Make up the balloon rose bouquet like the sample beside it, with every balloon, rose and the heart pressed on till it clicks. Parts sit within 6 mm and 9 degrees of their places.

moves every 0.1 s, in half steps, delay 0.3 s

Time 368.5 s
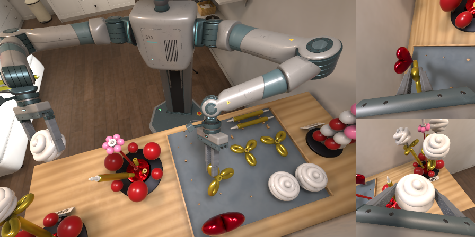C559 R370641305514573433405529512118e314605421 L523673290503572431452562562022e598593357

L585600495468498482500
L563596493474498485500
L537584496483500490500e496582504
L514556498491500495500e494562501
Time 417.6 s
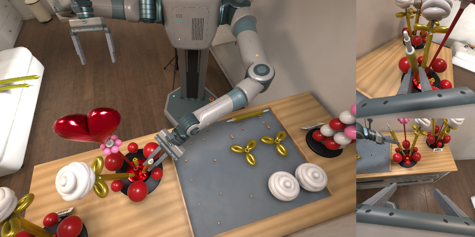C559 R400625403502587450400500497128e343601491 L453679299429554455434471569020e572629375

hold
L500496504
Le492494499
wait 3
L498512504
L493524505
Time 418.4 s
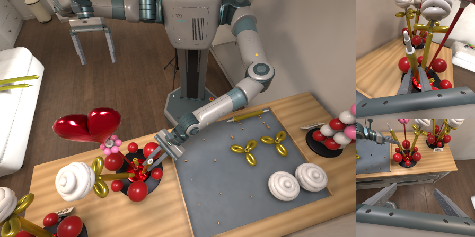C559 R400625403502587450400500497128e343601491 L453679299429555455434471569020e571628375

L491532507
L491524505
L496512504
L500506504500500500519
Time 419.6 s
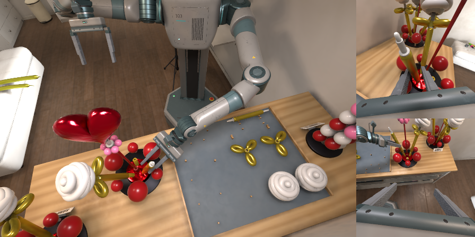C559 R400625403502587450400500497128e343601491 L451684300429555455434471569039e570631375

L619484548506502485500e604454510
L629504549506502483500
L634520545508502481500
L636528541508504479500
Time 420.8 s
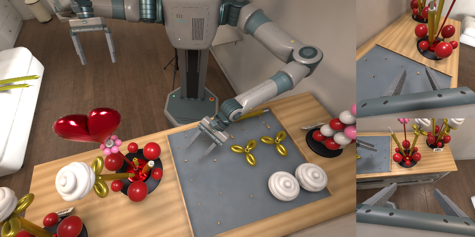C559 R400625403502587450400500497128e343601491 L507690318445575463429482568066e613619385

L635536535506502481500e568496544
L635536535508502481500e565494546
L635536535508502481500e559494545
L635536535508502481500e557498547
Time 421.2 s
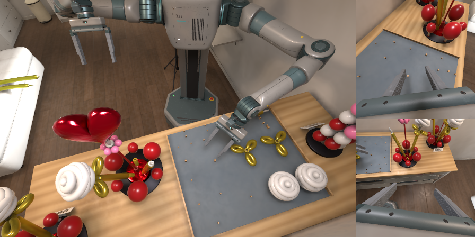C559 R400625403502587450400500497128e343601491 L530696324454582466428488568066e627619393

L635536537506502481500e557500549
L635536537506502481500e555502550
L633534535506502481500e551502550
L629532533508502481500e545502545
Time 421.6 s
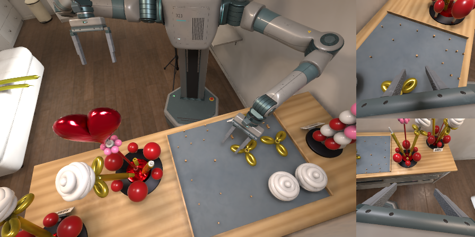C559 R400625403502587450400500497128e343601491 L555703330464588471428493569066e641618403

L608526526506502483500e532500536
L582520521e523502525
L545510513503500492500
L521504506
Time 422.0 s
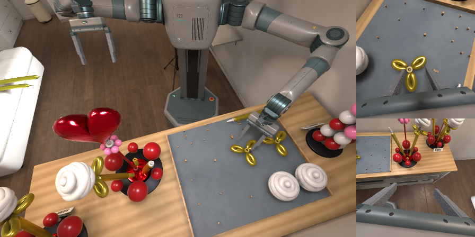C559 R400625403502587450400500497128e343601491 L577709336473593475428498570066e649618412

hold
hold
hold
hold
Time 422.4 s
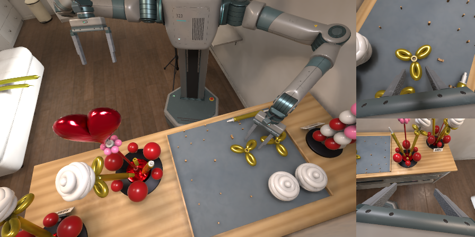C559 R400625403502587450400500497128e343601491 L583711337476594476429500570066e651618414

hold
L498498502
hold
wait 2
L500512502
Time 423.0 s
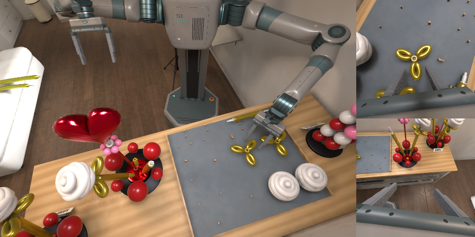C559 R400625403502587450400500497128e343601491 L583711337476594476428500570066e651618414

L500526502
L500538502
L502538500
L502530500
L502516500498500500500
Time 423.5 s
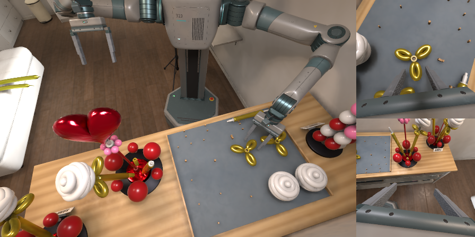C559 R400625403502587450400500497128e343601491 L582712337476594476428500570066e650619414

hold
L500502504
hold
L500500502500500500473
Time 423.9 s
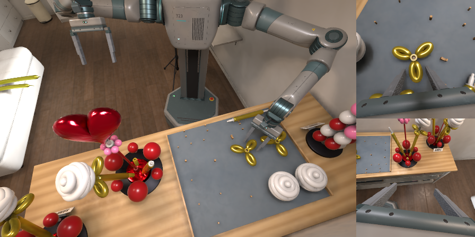C559 R400625403502587450400500497128e343601491 L582718337476594476429500570066e650621413

hold
hold
hold
L502494502
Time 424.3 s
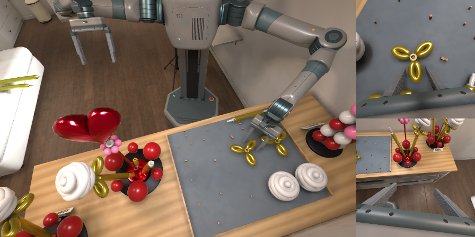C559 R400625403502587450400500497128e343601491 L582719337476594475429500570066e650621413

L502478502
L500456502
L498422502
L494394499500496500500e509460511
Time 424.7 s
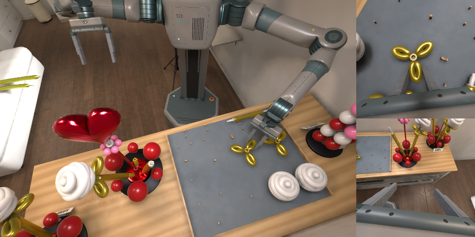C559 R400625403502587450400500497128e343601491 L582718337476594476429500570042e650621413

L480376496502492502500e498450500
L465374492502488502500e491448491
L445380488502486502500e477454475
L431386484502486502500e464450464
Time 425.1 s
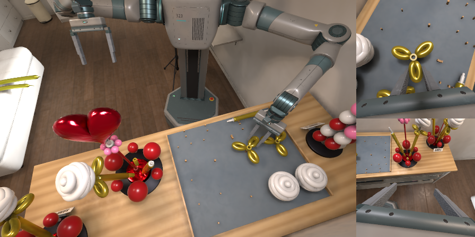C559 R400625403502587450400500497128e343601491 L582703336476594475427500569042e651615415

L420394481502486502500
L414398480502486502500
L408402478502486502500
L404406477502488502500
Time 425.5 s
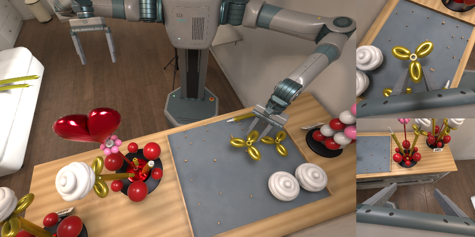C559 R400625403502587450400500497128e343601491 L571683334477594474422498562042e647607410

L402410477502488502500e424448445
L400412477502488504500e419444449
L398416475500486504500
L394422474500486504500
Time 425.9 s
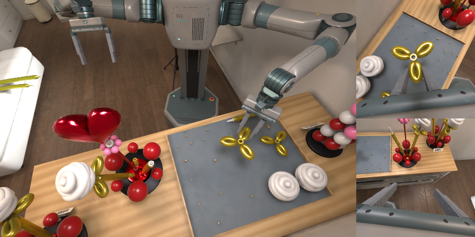C559 R400625403502587450400500497128e343601491 L557669330478594473418497557042e639601404

L390428474500486502500
L386436473500486502500
L381446471500486502500e383464453
L379454470500486504500e378468456
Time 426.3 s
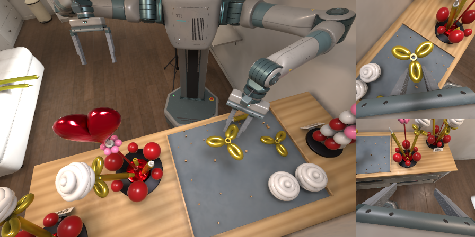C559 R400625403502587450400500497128e343601491 L540655325479594472413495550042e625591395

L375466470502486504500e372476459
L375476470502486504500e369486463
L373488470500486502500e365496467
L373496468500486502500e362502473
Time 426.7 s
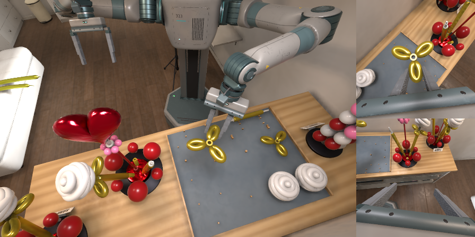C559 R400625403502587450400500497128e343601491 L519646320480594471410494543042e607585387

L373502468500486502500e358510478
L375506468500488504500e355516484
L375510470500488504500
L381510471498488504500
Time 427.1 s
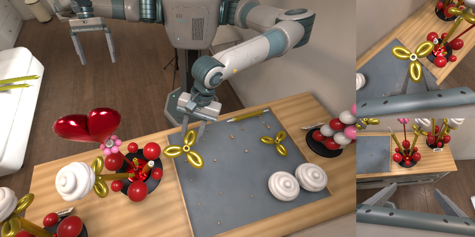C559 R400625403502587450400500497128e343601491 L494645314482594471406492534042e578583381

L400508477498490504500
L428504482498492502500
L461502490
hold
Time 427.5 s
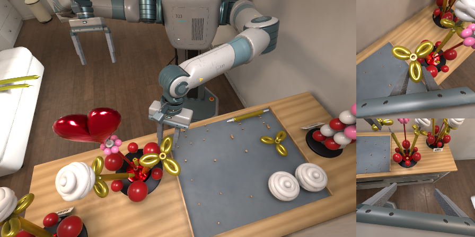C559 R400625403502587450400500497128e343601491 L473647308482594470404490527042e554587380

hold
hold
hold
hold
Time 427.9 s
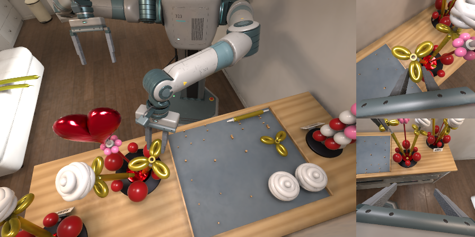C559 R400625403502587450400500497128e343601491 L468647307483594470404490525042e547589381

hold
L504498502
L506498503
hold
